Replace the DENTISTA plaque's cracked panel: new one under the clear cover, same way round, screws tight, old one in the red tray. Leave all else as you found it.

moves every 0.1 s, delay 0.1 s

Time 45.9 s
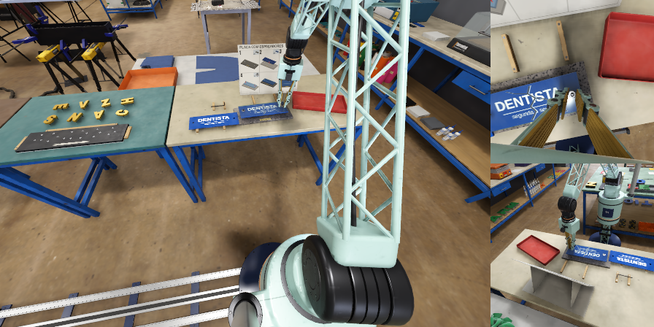C554 R559653475500600500598500480023e556498381

hold
R500496500500501500500
R500489500500502500500
R497485500500507500500
R493488499499516500500
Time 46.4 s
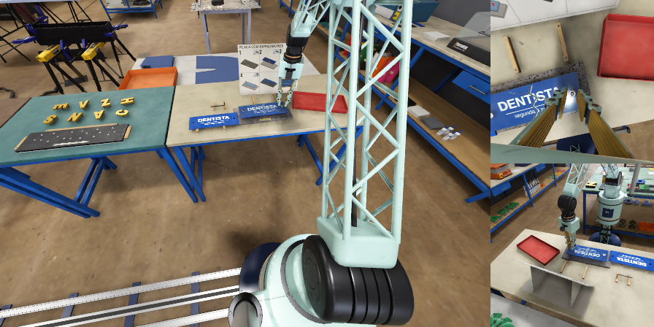C554 R559649476500600501597500475027e556496379

R488493498499525500500
R485495497500533500500
R483496496500538500500
R483497497500539500500
R482498497500539500500
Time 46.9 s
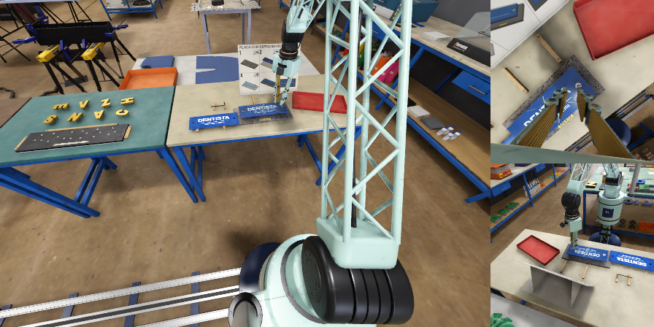C554 R551646474500600500566500425027e551493377

R482498496500539500500
R483499496500540501500
R483500496499540501500
R483499496499539501500
R482500497500539500500
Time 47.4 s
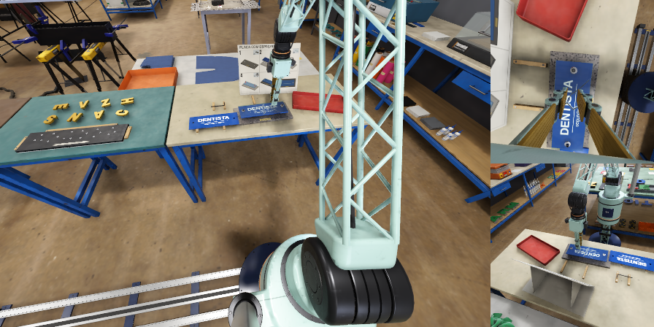C554 R542646472500600500498500400027e546492376

R482499497500539500500
R482499497500539500500
R483499497500539500500
R483499496500539501500
R482499496500540501500
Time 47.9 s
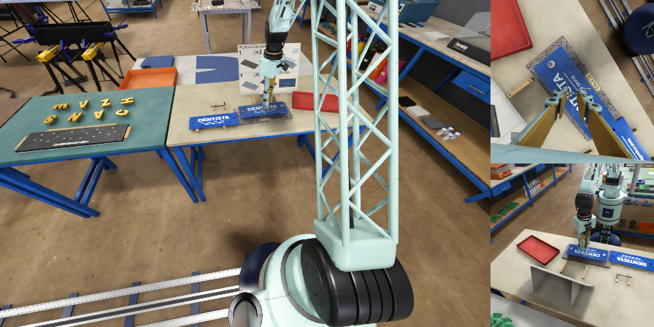C554 R533645470500600500432501426027e541491375

R482499496500540501500
R482500497500539500500
R483500497499539500500
R482499497500539501500
R483499496500539501500
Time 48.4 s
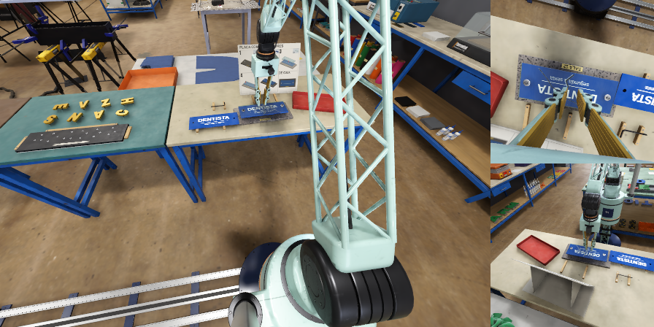C554 R523645468500600500400500491027e535491374

R483499496500539500500
R483500497500539500500
R482499497500539501500
R482498496500539501500
R483500497500540501500
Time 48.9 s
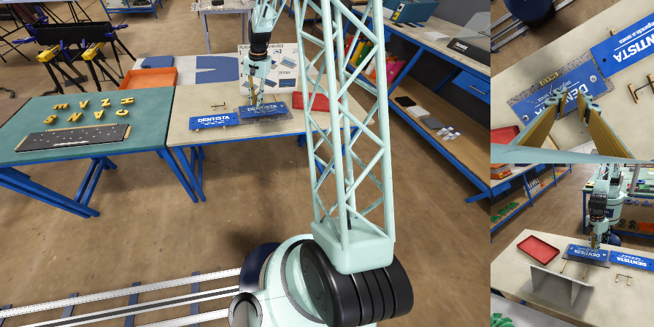C554 R514644467500600500419500559027e530490373

R482500496500540500500
R482500496500539500500
R482500497500539501500
R483500497500539501500
R483500497500539501500
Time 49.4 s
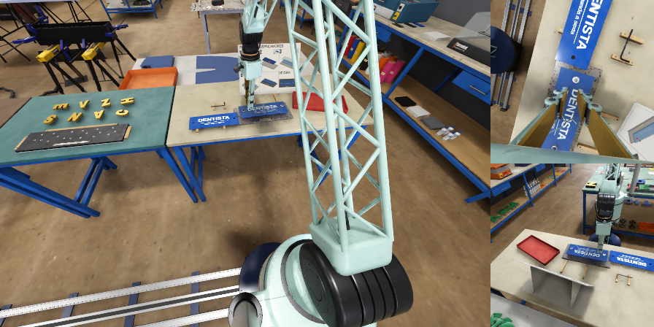C554 R505645465500600500480500598027e525490372

R483501496500537500500
R486503497500533500500
R489506498500525501500
R494509499500514501500
R498509500500505500500
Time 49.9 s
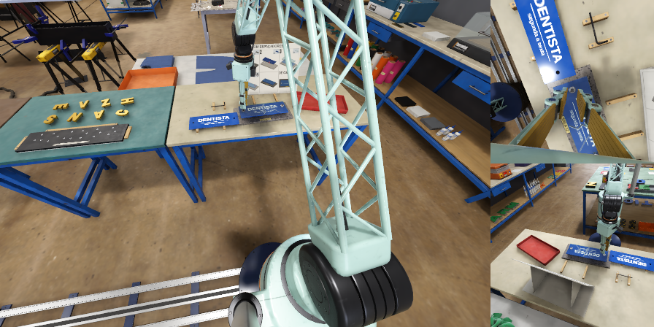C554 R499647464500600500531500595027e521491372

R499505500500501500500
hold
R500500500
hold
hold
hold
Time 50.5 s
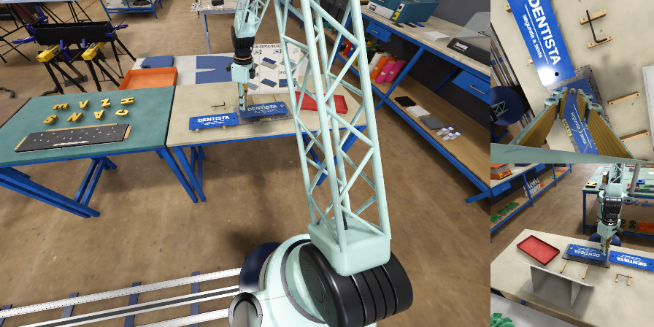C554 R498648464500600500532500595027e521492372

R500506500500501500488
R500511501
R499512501
R500509500
R500507500
R500507500
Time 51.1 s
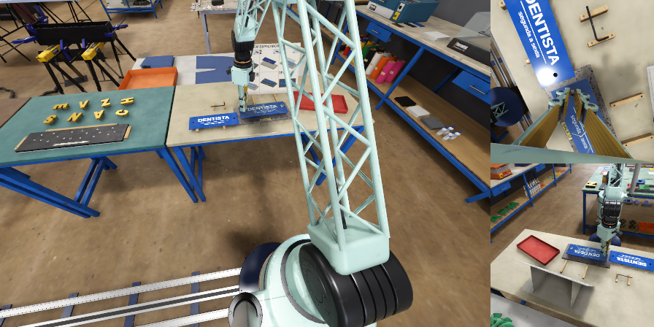C554 R498653464500600500533500594015e520495374

R500508500
R500510500
R500513500
R500515501
R500516501
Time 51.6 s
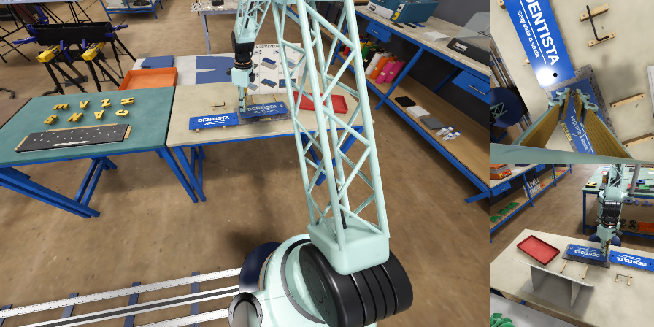C554 R498653464500600500533500594015e520495375

hold
hold
R500516500500498500492
R500516500500497500492
R500516500500496500492
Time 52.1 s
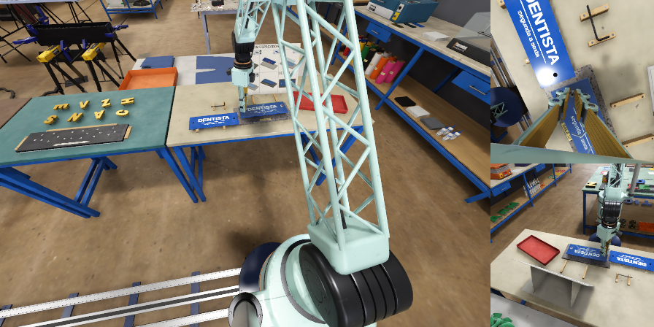C554 R498653464500600500532500595015e520495375

R500516500500494500500
R500516500500481500495
R500515500500467500495
R500515500500459500495
R500515500500457500500
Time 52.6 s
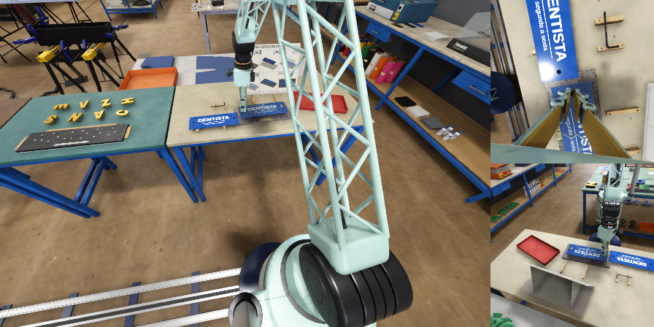C554 R498653464500600500498500600009e521495375

R500515500500457499500
R500515500500458499500
R500515500500458499500
R500515500499458500500
R500515500499458500500
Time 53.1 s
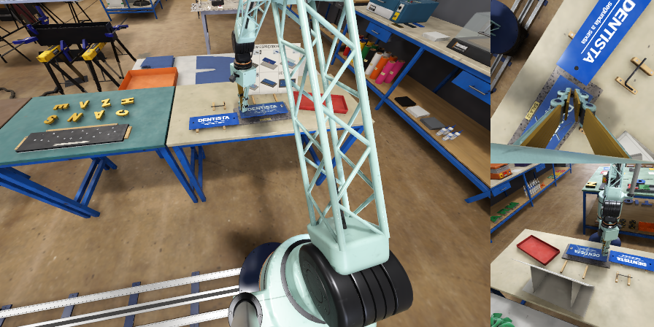C554 R498653464500600501429500570009e520495375

R500515500500458500500
R500515500500458500500
R500515500500458500500
R500515500500459499500
R500515500500458499500
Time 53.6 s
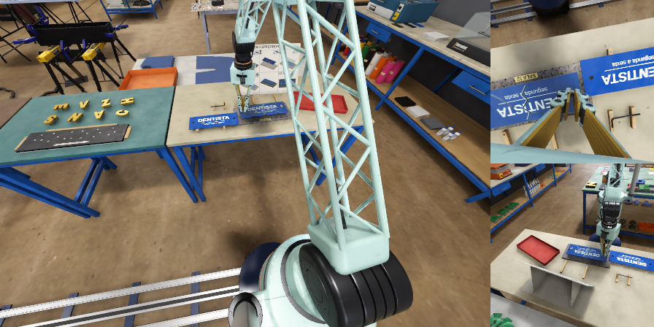C554 R498653464499600500400499501009e520495375

R500515500500458500500
R500515500499458500500
R500515500500458500500
R500515500500458499500
R500515500500458500500
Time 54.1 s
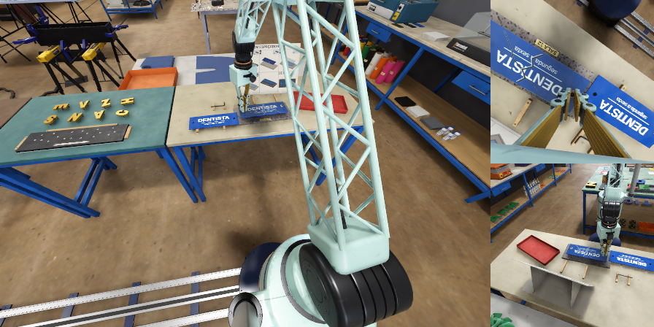C554 R498653464500600500427500432009e520495375

R500515500500458500500
R500515500500458500500
R500515500500459499500
R500515500500458499500
R500515500500458500500
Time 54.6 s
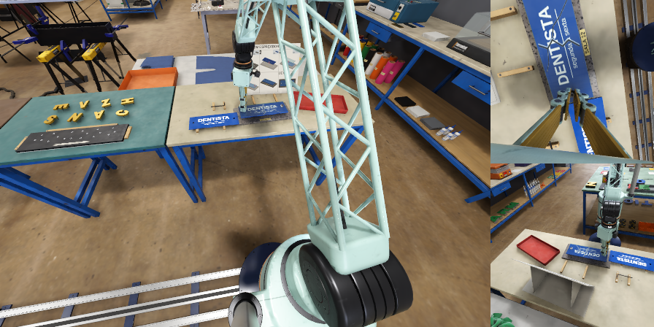C554 R498653464500600500494500400009e520495375

R500515500500458500500
R500515500500458500500
R500515500500458500500
R500515500500459500500
R500515500500458500500
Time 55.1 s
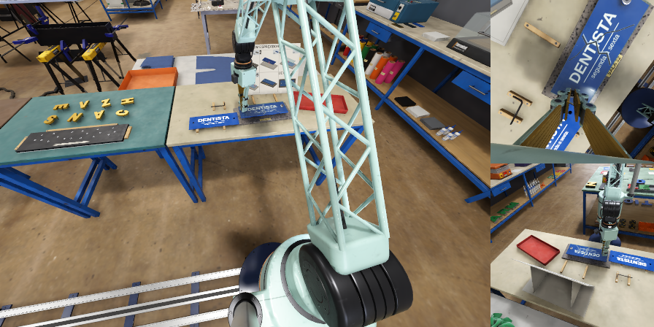C554 R498653464500600500565500424009e520495375

R500515500500458500500
R500515500500458500500
R500515500500458499500
R500511500500464500500
R500504500500475500500
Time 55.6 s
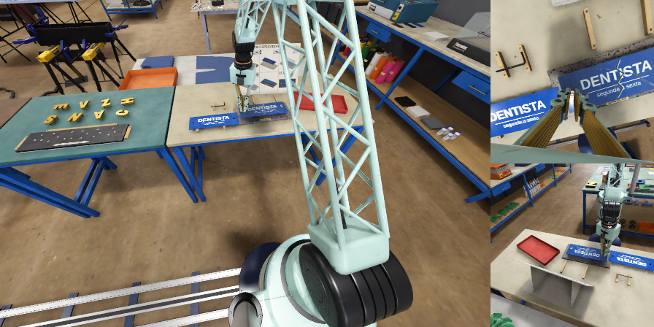C554 R498653464500600500599500489009e520495375

R500500500500486500500
hold
R500499500
hold
hold
R500499500500501500510
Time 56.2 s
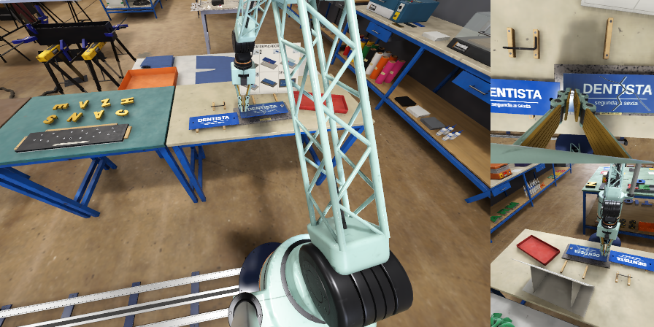C554 R498653464500600500600500507009e521494374

R500498500500506500506
R500498500500520500500
R500498500500533500500
R500499500500539500500
R500500500500541500500
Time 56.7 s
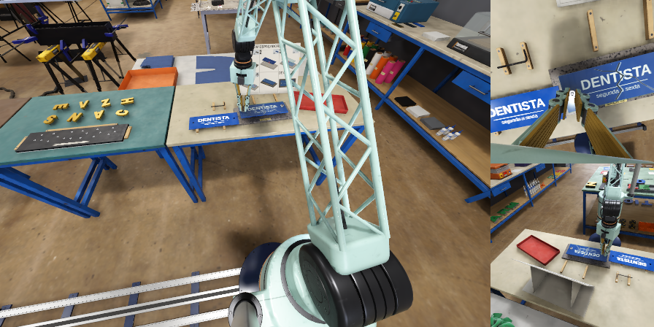C554 R498652464500600500594500466015e521494374

R500500500500541500500
R500500500500541500500
R500501500500541500500
R500501500500540500500
R500500500500540500500
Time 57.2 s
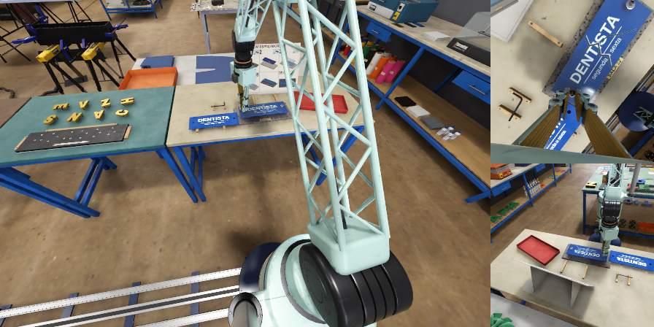C554 R498652464500600500545500411015e521494374

R500500500500541500500
R500500500500541500500
R500500500500540500500
R500500500500540500500
R500500500500541500500
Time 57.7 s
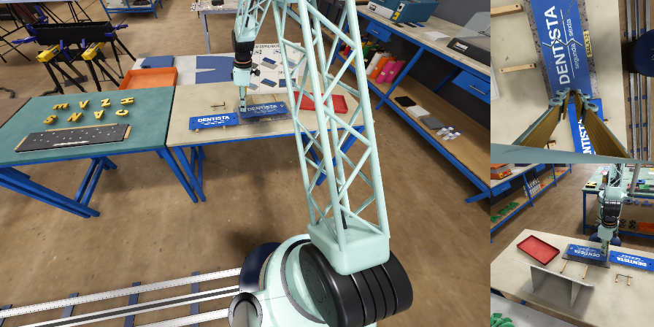C554 R498652464500600500471500404015e521494374

R500500500500541500500
R500500500500540500500
R500500500500540500500
R500500500500541501500
R500501500500541501500
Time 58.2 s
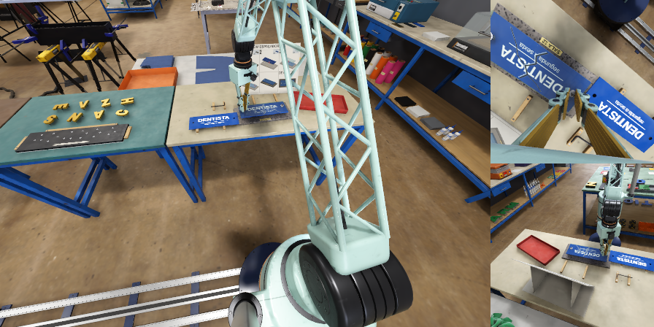C554 R498652464500600500413500450015e521494374

R500500500500541500500
R499500500500540500500
R500500500500540500500
R500500500500541500500
R500500500500541500500
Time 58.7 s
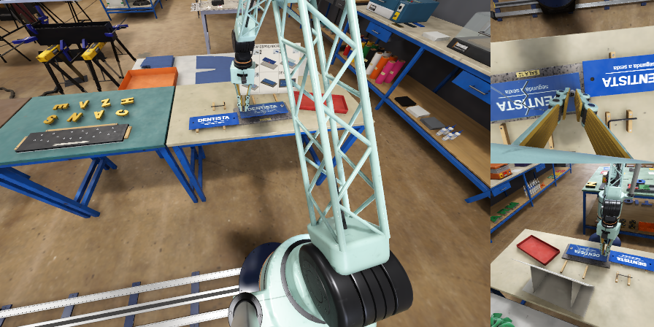C554 R498652464500600500403500524015e520494374

R500500500500541500500
R500500500500540500500
R500500500500540500500
R500500500500541500500
R500500500500541501500
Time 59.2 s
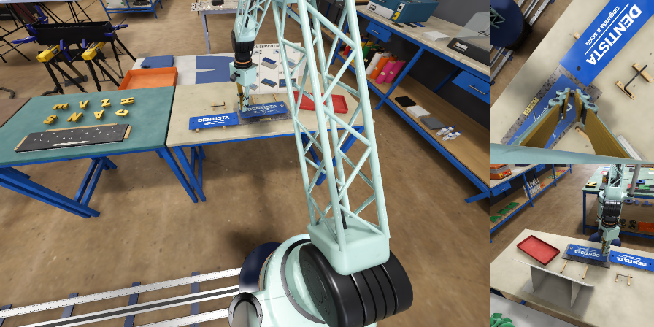C554 R498652464500600500445500584015e520494374

R500501500500541501500
R500500500500540500500
R500500500500541500500
R500500500500541500500
R500500500500540500500
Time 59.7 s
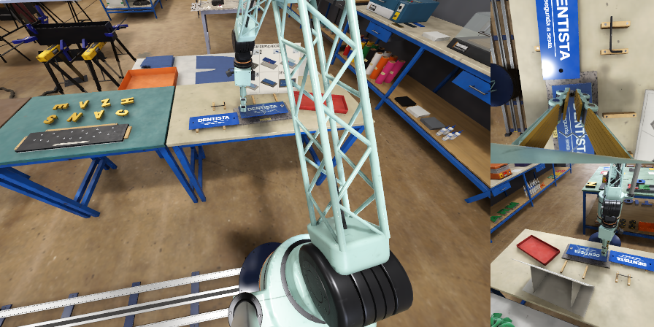C554 R498652464500600500518500598015e521494374

R500500500500540500500
R500500500500541500500
R500500500500541500500
R500500500500540500500
R500501500500538500500
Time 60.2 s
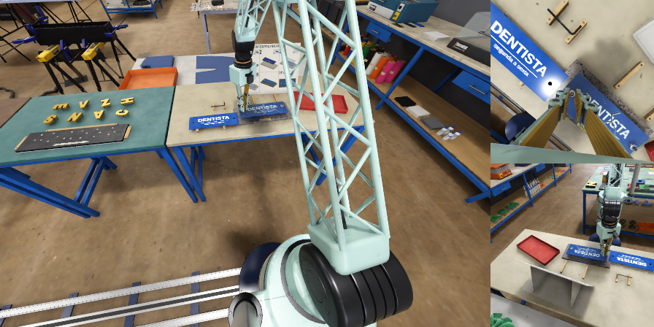C554 R498652464500600500580500560015e521494374

R500503500500524500500
R500504500500509500500
R500503500
hold
hold
R500503500500497500493
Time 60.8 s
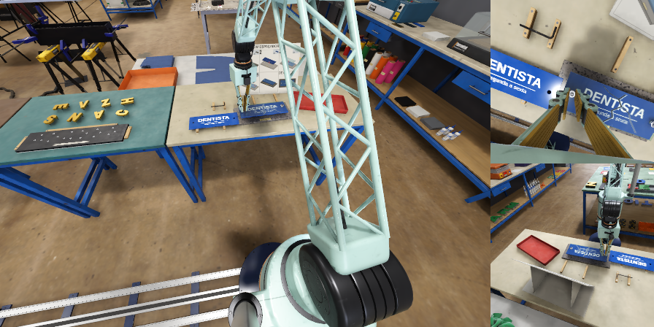C554 R498653464500600500592500540015e520494374

R500503500500494500493
R500503500500481500493
R500503500500467500495
R500503500500459500495
R500503500500457500495
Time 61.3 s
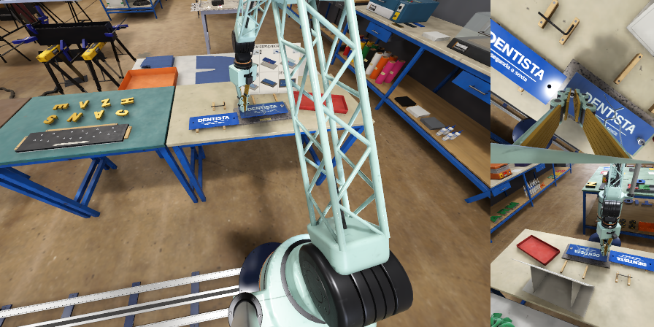C554 R498653464500600500568500574009e520494374

R500502500500458500500
R500502500500458500500
R500502500500458500500
R500502500500458500500
R500502500500458500500
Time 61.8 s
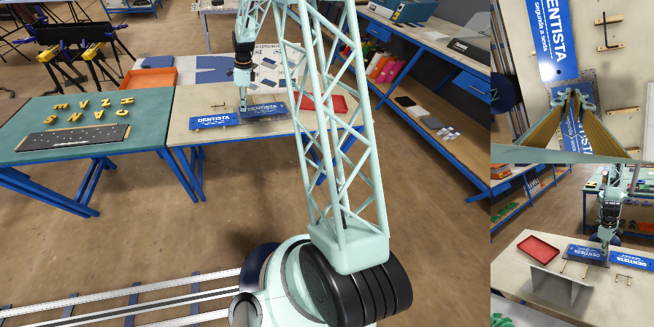C554 R498653464499600500498500600009e521494374

R500502500500458499500
R500502500500458499500
R500502500500458500500
R500502500500458501500
R500502500500459500500
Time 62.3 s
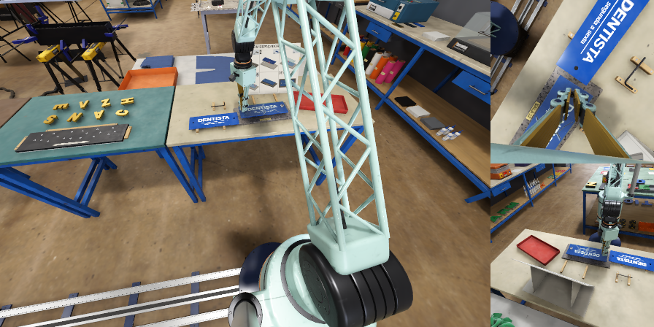C554 R498653464499600500430499572009e521494374

R500502500500458499500
R500502500500458499500
R500502500500458500500
R500501500500458500500
R500501500500458500500
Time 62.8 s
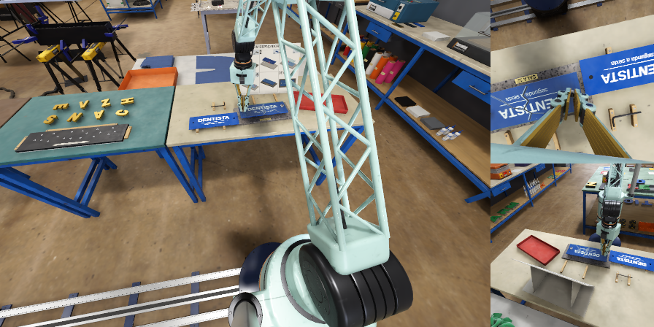C554 R498653464500600500400500504009e520494374

R500501500500458500500
R500501500500458500500
R500501500500459500500
R500501500500458500500
R500501500500458500500
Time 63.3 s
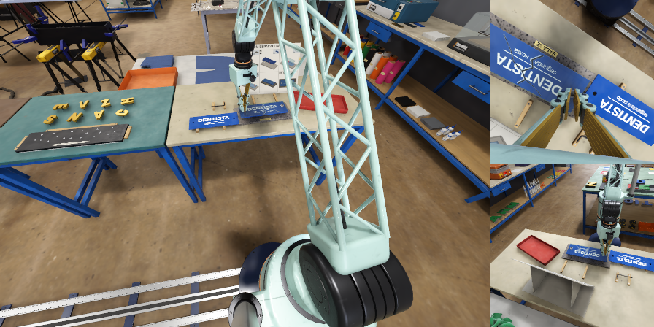C554 R498653464500600500425500434009e521494374

R500501500500458500500
R500501500500459500500
R500501500501459500500
R500501500501459500500
R500501500500459500500
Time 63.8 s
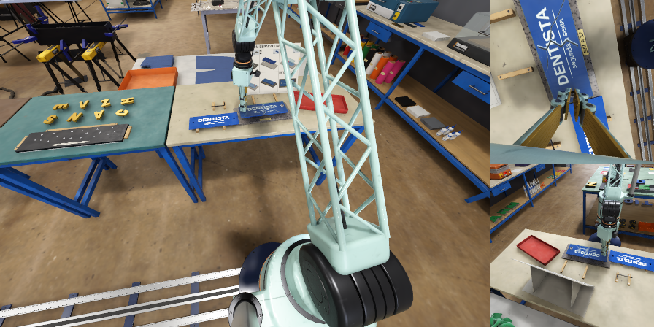C554 R498652464500600501491500400008e521494374

R500501500500459499500
R500500500500459499500
R500500500500459500500
R500500500499459500500
R500500500500459500500
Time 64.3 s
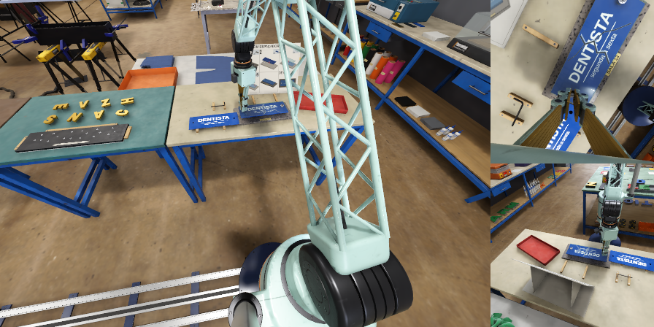C554 R498652464500600499562500422008e521495374

R500500500501459500500
R500500500501459500500
R500500500499460500500
R500500500499459500500
R500500500500462500500
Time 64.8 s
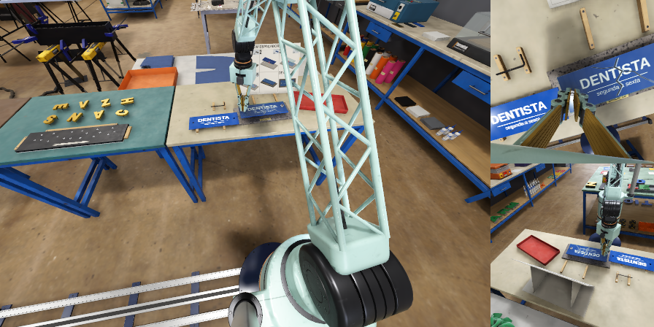C554 R498652464500600499599500486008e521495374

R500500500501476500500
hold
hold
hold
R500500500500502500519
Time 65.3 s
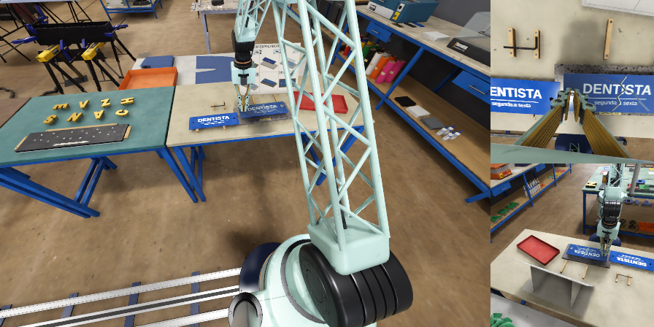C554 R498652464500600500600500507008e521494374

R500500500500506500500
R500500500500520500500
R500501500500533500500
R500500500500540500500
R500500500500541500500
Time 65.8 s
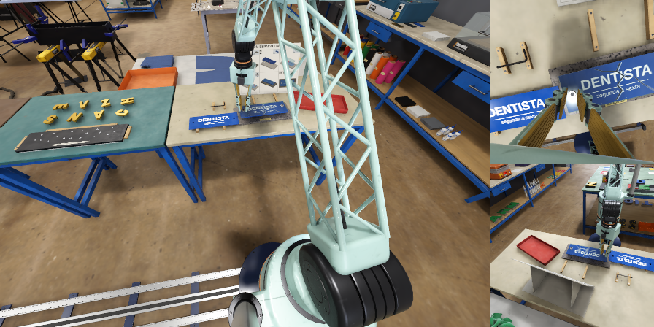C554 R498652464500600500594500466027e521494374

R500500500500541500500
R500500500500541500500
R500500500500541500500
R500500500500540500500
R500500500500540500500
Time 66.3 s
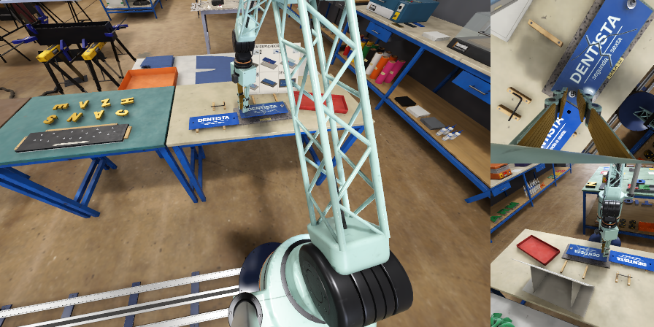C554 R498652464500600500544500410027e521494374

R500500500500540500500
R500500500500541500500
R500500500500541500500
R500500500500541500500
R500500500500540500500
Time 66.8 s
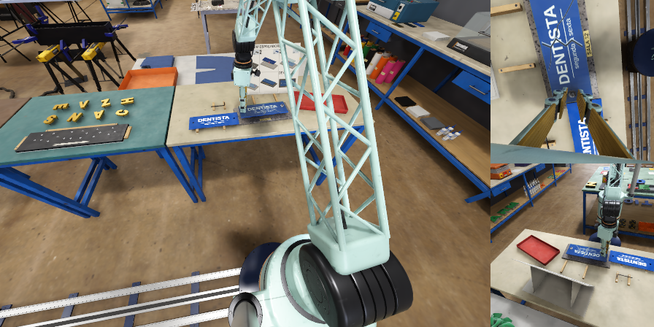C554 R498652464500600500471500404027e521494374

R500500500500540500500
R500500500500541500500
R500500500500541500500
R500500500500540500500
R500500500500540500500
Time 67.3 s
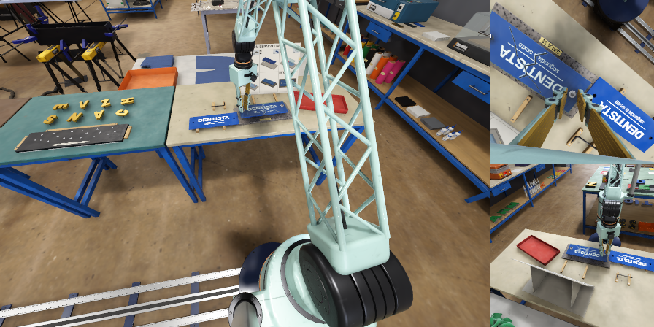C554 R498652464500600500413500450027e521494374

R500500500499541500500
R500500500499541500500
R500500501500541500500
R500500500500541500500
R500500500500541500500
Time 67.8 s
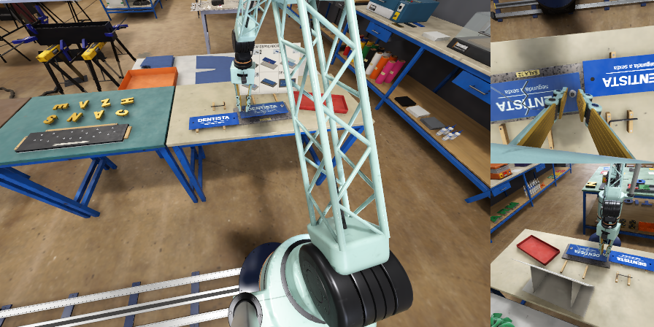C554 R498652464500600500403500524027e521494374

R500500500500540500500
R500500500500540500500
R500500500500541500500
R500500500500541500500
R500500499500540500500
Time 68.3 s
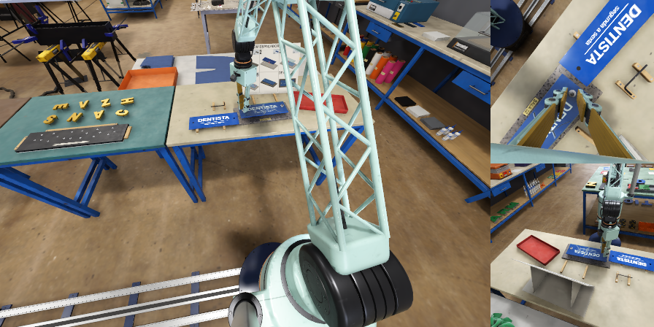C554 R498652464500600500446500584027e521494374

R500499499500540500500
R500500500500540500500
R500500501500541500500
R500500500500541500500
R500500500500541500500
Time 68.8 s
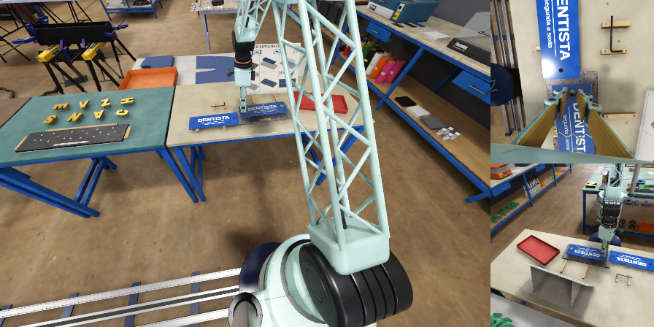C554 R498652464500600500518500598027e521494374

R500500500500541500500
R500500500500540500500
R500500500500540500500
R499500500500541500500
R499500500500538500500
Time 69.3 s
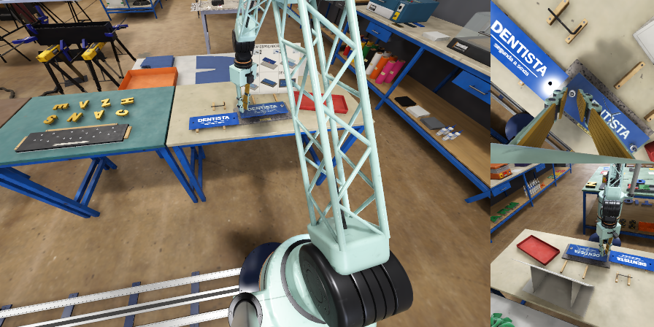C554 R498652464500600500581500559027e521494374

R500500500500523500500
R501500500500508500500
hold
hold
hold
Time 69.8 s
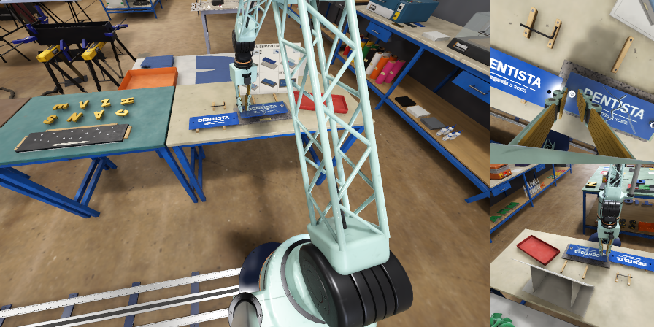C554 R498652464500600500591500541027e521494374

hold
R499500500500499500473
R499500500500495500500
R499500500500481500500
R500500500500467500500
R500500500500460500500
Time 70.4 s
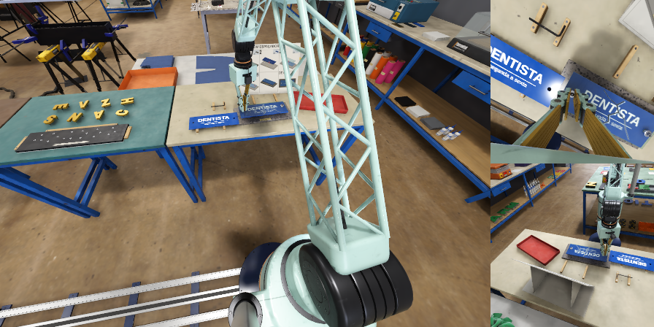C554 R498652464500600500577500563009e520494374

R500500500500459500500
R500500500500459500500
R500500500500459500500
R500500500500459500500
R500500500500459500500
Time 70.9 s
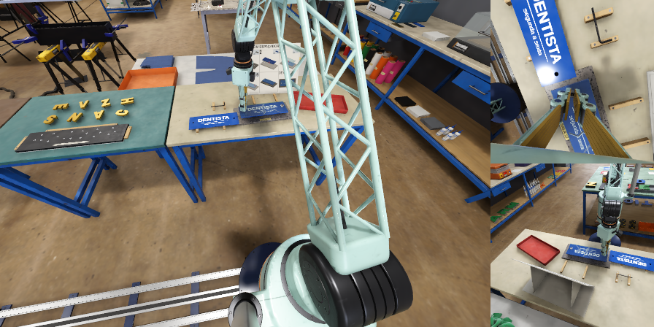C554 R498652464500600500513500599009e520494374

R500500500500459500500
R500500500500459500500
R500500500500460500500
R500500500500459500500
R500500500500459500500
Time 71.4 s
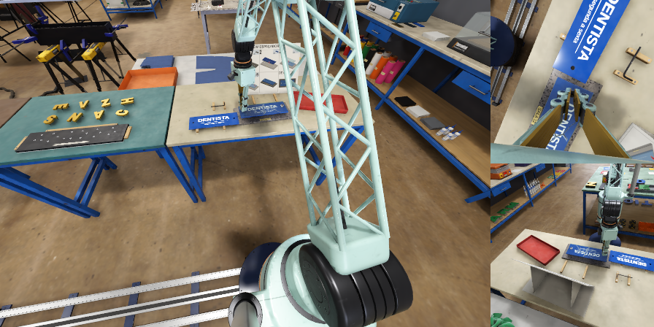C554 R498652464500600500441500580009e520494374

R500500500500460500500
R500500500500460500500
R500500501500459500500
R500500501500459500500
R500500501500459500500
